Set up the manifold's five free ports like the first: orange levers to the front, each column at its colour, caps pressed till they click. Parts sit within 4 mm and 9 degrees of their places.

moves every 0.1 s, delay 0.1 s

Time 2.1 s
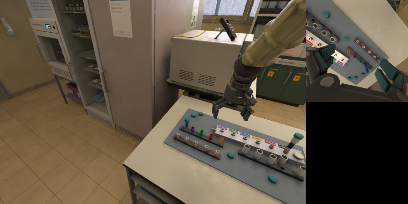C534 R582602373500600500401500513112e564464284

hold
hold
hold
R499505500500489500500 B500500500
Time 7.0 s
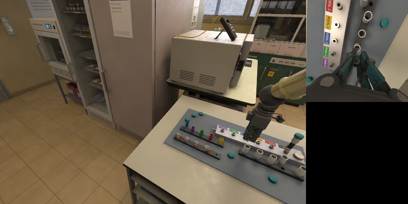C534 R621632372499600500434499425012e615484292

R540503504500543499500
R540503505500544499500
R541505504500544500500
R541508504500544500500
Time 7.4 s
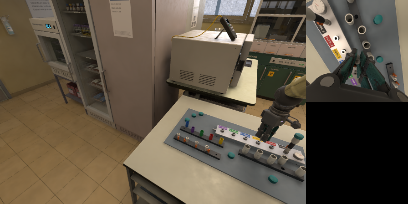C534 R637634374499600500404499473011e613486296

R540511504500543499500
R537514504500540499500
R532517504500535499500
R520518502500523500500
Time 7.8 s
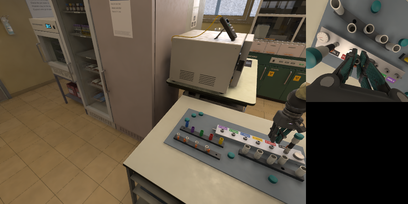C534 R654639376499600500406500535011e611492304

R509517501500510500500
R502510500501503499500
R499504500
hold
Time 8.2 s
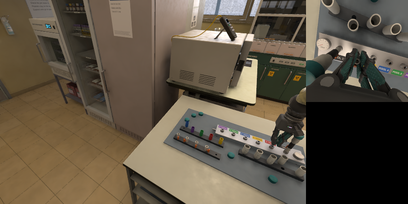C534 R658645376500600500413500549011e612497309

hold
hold
hold
R500502500499500500500
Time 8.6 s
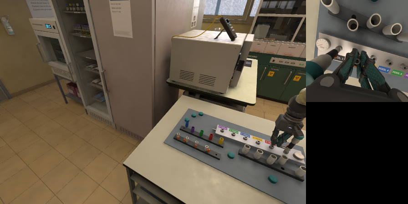C534 R658645376500600500413500549011e612497310

R500505501
R500508501499500500500
R500509501
R499508500
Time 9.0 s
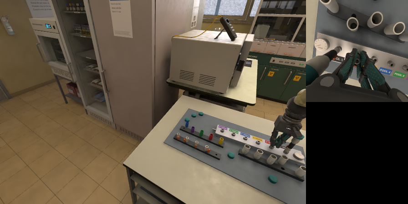C534 R658648376500600499413500549010e612499311

R499508500
R499509500
R499509500
R499508500
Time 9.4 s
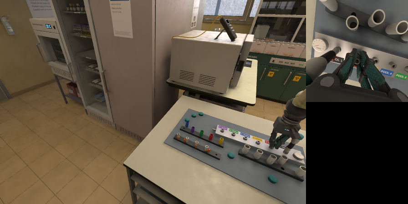C534 R658650377500600499413501549010e613501313

R499507499500500501500
R499507499
R499508500
R499509500
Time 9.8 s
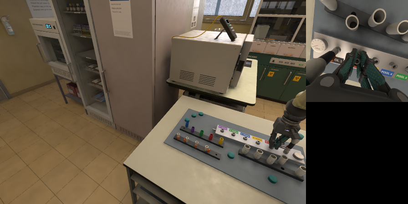C534 R658651377500600499413500549010e614501313

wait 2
R499507500
R499506500499500500513
R499504500
R499502500500500501515
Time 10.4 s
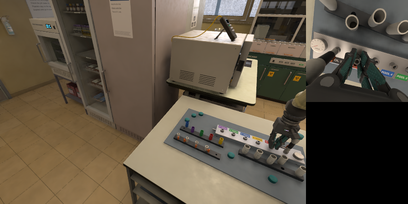C534 R658651377500600499413501549022e613501313

hold
R500495499
R500485499
R499472500
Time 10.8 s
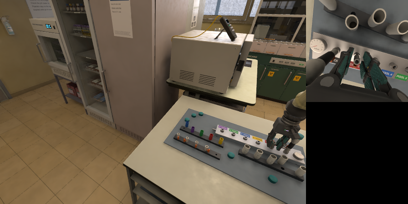C534 R658650377499600499413500549029e614501312

R498458499500501499500
R494452499500504499500
R477461500500515500500
R459477499500527500500
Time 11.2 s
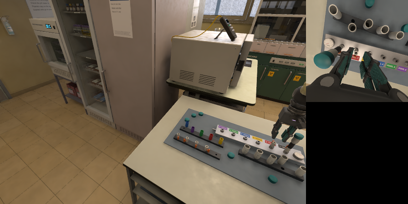C534 R656633377500600500416500554029e608492307

R449490500500534500500
R450496500500534500500
R470499499499522500500e477494503
R491500499e512496491
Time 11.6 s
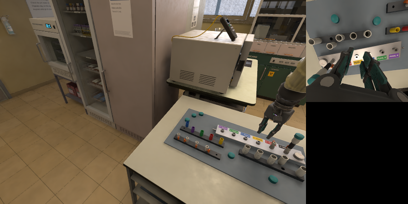C534 R636628376500600500449500586029e587484309

R502501499e529498485
R502501500e530499484
Re529500484
Re529500484
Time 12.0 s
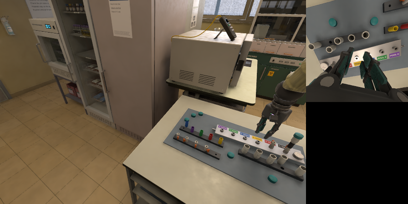C534 R635629376500600499452500588029e594483304

Re529502485
Re528503484
Re528504484
Re529505484
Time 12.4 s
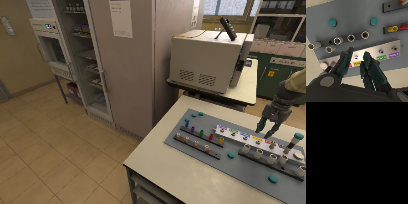C534 R635628376500600499451500587029e609484296

Re529507485
R500500500e529508484
R496500500501504500507e521506488
R476501500501517500500e491495502
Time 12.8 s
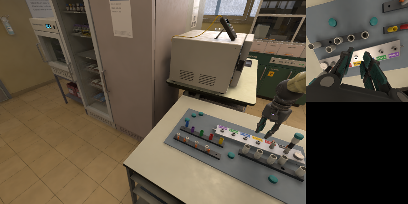C534 R635629376500600499452500588029e619486291

R454503500500530500500e460486517
R445504500500536500500e445484523
R443505500500537500500e443486523
R446507499500537500500e443490522
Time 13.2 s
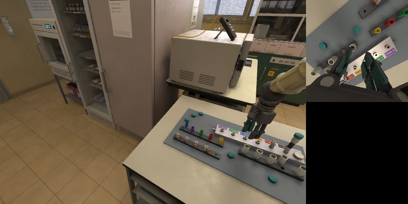C534 R617630376500600500495500600036e606482296

R450510498500536501500e444494521
R450513499500536501500e444498520
R448512500500536500500e444501518
R448513500500535500500e444504517
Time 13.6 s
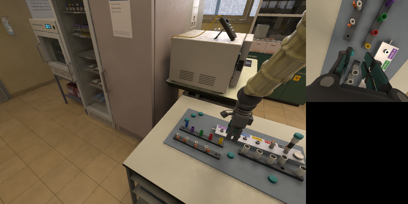C534 R594635375500600500548500588036e580479305

R451516499500534501500
R458520499500530501500e458509515
R466521500500525500500e470511514
R479519500500515500500e484511512
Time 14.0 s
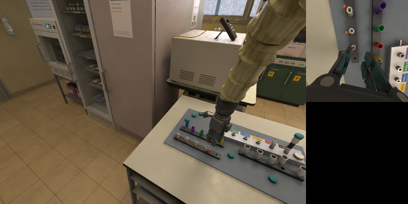C534 R574642375500600500583500555036e557482313

R490516499501506501500e495509510
R497510500501502501500e502505506
R500505500e503503503
hold
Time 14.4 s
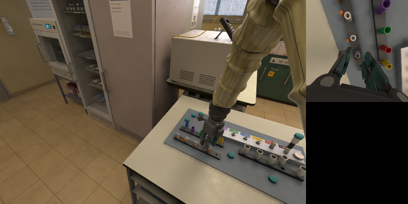C534 R570649375500600501589500546036e552486317

hold
hold
hold
R501506500500499500500
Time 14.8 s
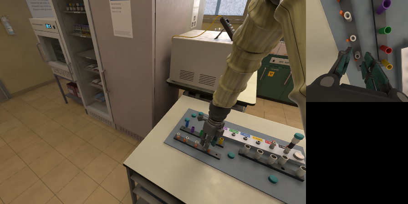C534 R570649375500600501589500546036e552486317

R501513500
R501517500499499500500
R500516500
R499511500
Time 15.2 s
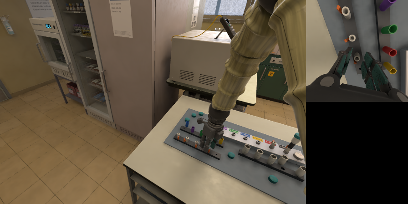C534 R571654375500600500588500547036e554489320

R499505500500500500464
R500502500
hold
hold
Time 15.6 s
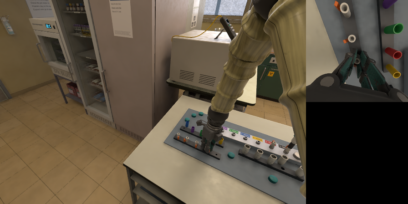C534 R571657375500600500588500547011e554491322

R500497500
R500485500
R502471500500498500500
R513462501500488500500
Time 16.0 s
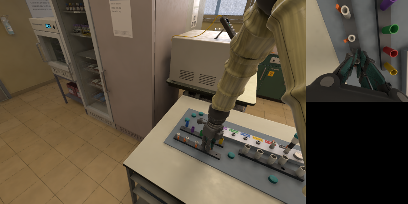C534 R571652375500600500588500548011e553490321

R527460502500477500500e529477475
R541468504500467500500e548483478
R550478505500461500500e559492482
R553484506500457500500e565499483
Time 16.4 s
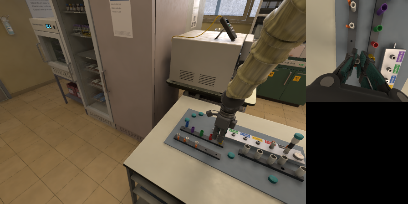C534 R587637377499600500557500582011e572480309

R554487507500456499500e566504483
R554491506500455499500e565508483
R554493506500455499500e565513481
R554496506500455499500e565518481
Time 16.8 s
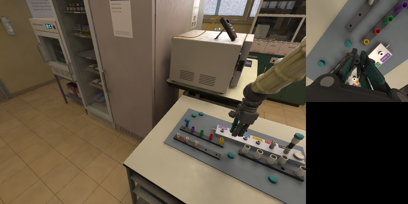C534 R608632380500600500501500600011e594482303

R555500506500455499500e564523481
R554504506500455499500
R552510506500456499500
R544517505500462500500
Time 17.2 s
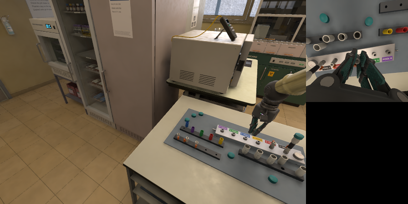C534 R634634383500600500431500572011e628495293

R535524504500470500500e538534495
R520524503501482499500e522525501
R507520501501493499500
R499510500
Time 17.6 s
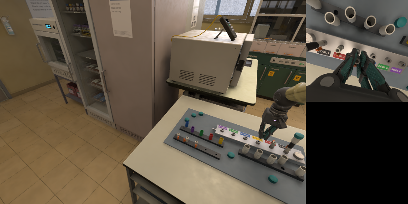C534 R644643384500600500413500549011e639505292

R497504500
R498501500500500500500
hold
hold
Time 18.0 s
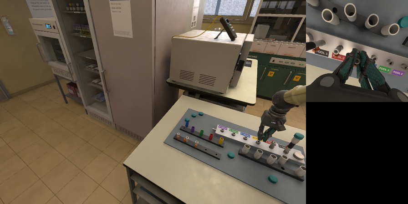C534 R645645384500600500413500549011e639507294

hold
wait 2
R499499500
hold
hold
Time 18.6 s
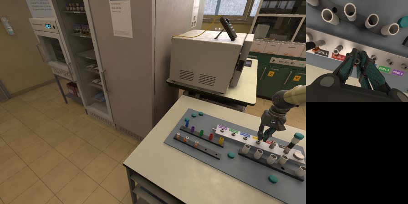C534 R644645384500600500413500549011e639507294

hold
R498501500
R498504501499500500500
R498506501
R499508501
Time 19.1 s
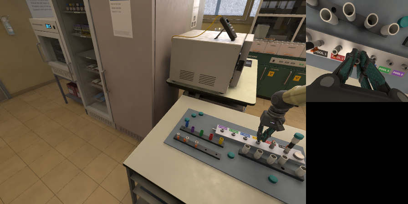C534 R644646384500600499413501549011e639507295

R500509500
R500509499
R499509500
R499509500
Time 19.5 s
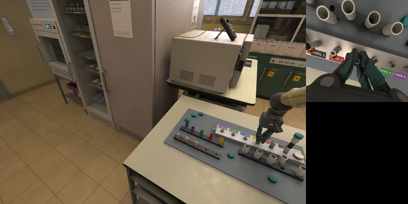C534 R644649385500600499413501549011e639509297

R499508500
R499508500
R499508500
R499509500
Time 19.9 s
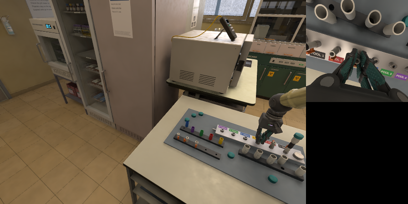C534 R644650384501600499413501549010e639509298

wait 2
R499506501
R499505501500500501513
R499503500
R499502500500500500516
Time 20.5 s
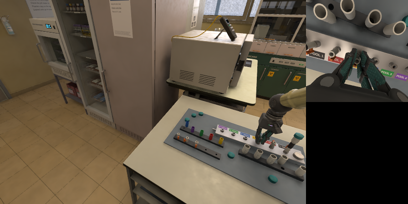C534 R644651384500600499413500549024e639510297

R500498500500500500500
R499495500
R499485500
R499472500
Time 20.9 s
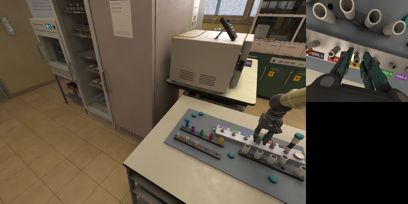C534 R644648384500600499413500549029e638508296

R499459499501500500500
R495453499e497478478
R478462499500499500500e491479486
R461476500e483479497
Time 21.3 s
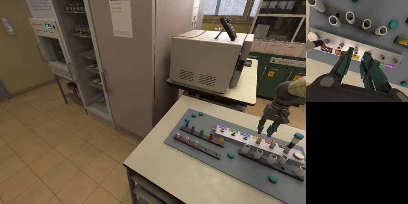C534 R642632384500600500413500549029e638501290

R451489501500498500500e477482505
R448496500500498500507e475485509
R447501498499498500500e475488512
R448503499500498500500e476490514
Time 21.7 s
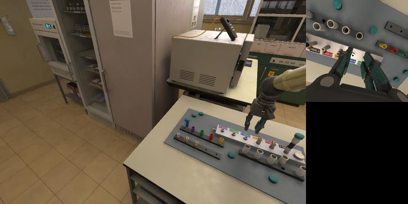C534 R621628384500600500411500546036e628493291

R449506500500498500500e475492515
R448507500e474494516
R448509499500499501500
R449510499500498501500
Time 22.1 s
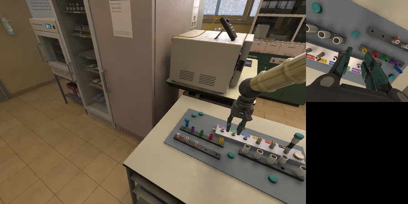C534 R599631383501600500410500544036e616489297

R450511500500498500500
R450512500500498500500e471499520
R450515499500498501500
R452517499500498501500
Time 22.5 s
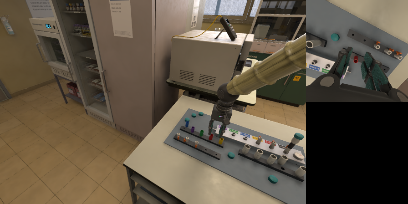C534 R577636383501600500409501542036e603488306

R457520500
R464520500500499500500
R478519500
R491517500e496510511
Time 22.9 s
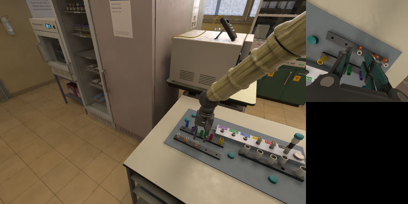C534 R560645383501600500408501540036e589490315

R498510500e503507505
R500505499e503503502
Re501500500
hold
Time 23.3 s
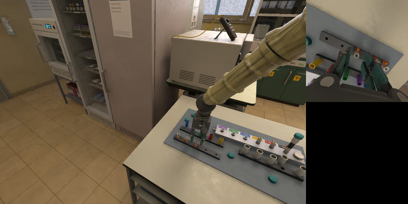C534 R558649383500600500408500540036e587493318

hold
hold
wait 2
R500500500
R501500500
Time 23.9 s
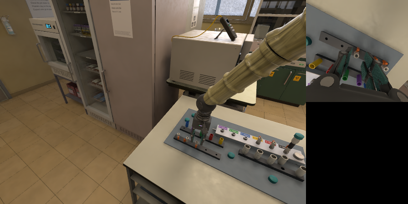C534 R558649383500600500408500540036e587493318

hold
hold
hold
R500507500500499501500
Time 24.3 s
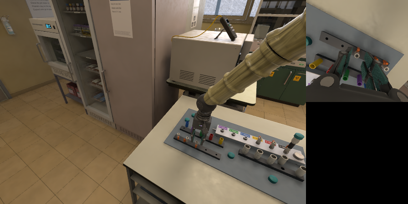C534 R559649383500600500408500540036e587493318

R501513500
R502516500
R500516500
R499512499
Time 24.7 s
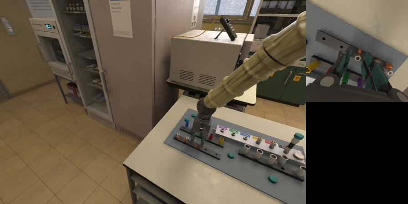C534 R559655383499600500408500539036e587497322

R499506500500500500464
R500502500
hold
hold
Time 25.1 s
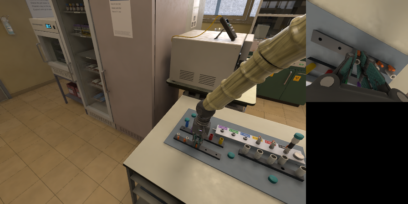C534 R559657383499600500408500539011e587498323

R500498499
R500485499
R502470500501497500500
R512463501500485500500
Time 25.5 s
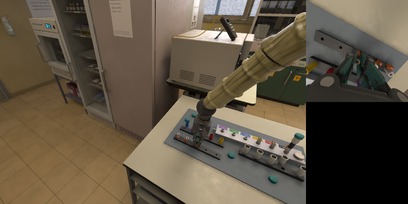C534 R559653382499600500408500538011e587496321

R524465502500471499500e547495474
R533475504500461500500
R537484505499456500500
R537489505499455499500
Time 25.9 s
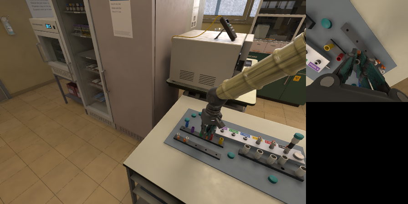C534 R572639384499600500401499484011e611496309

R537491504500455499500e553523481
R537494504500455500500e551526481
R538496504500454500500e546527482
R537498504500454499500e540526483
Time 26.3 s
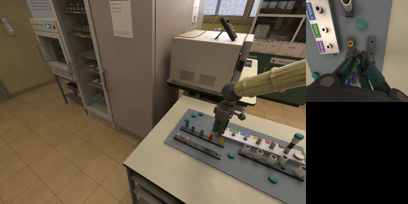C534 R586636386499600499427499431011e628503302

R536497505500454499500e536526483
R536498504500455499500e532526484
R537499504500455499500e530526484
R536501504500454500500
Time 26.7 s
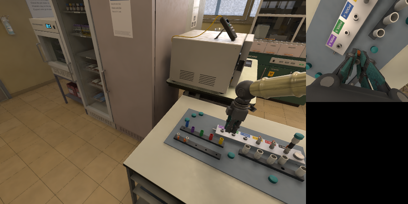C534 R603635388500600500488499401011e645515295

R536503504500454500500
R536504505500454499500e521524488
R536505504500455499500e519524489
R534509504500458499500e516522491
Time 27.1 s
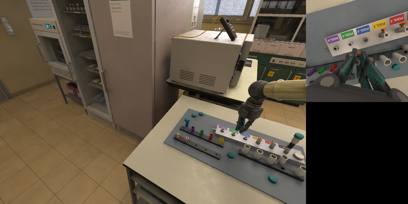C534 R619637390500600499554500416010e656526289

R530513503500462499500e513520494
R519516502500475499500
R508516501500488500500
R502510501500495500500
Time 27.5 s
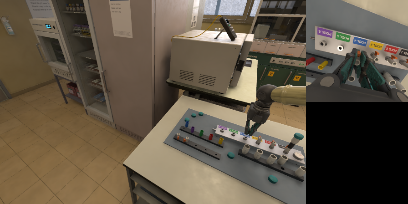C534 R630644391500600500587500450010e661536287

R500504500
hold
hold
hold
hold
